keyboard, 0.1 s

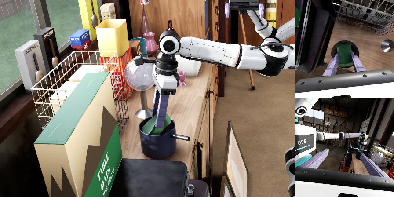R 370 433 1484, -20 7 -98, -98 -6 20, 128. L -23 605 980, -21 98 -4, -19 0 98, 46. Camera 729, -4 47 88, 100 9 0

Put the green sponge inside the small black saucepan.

L> a1 f10 w1 l1 x1
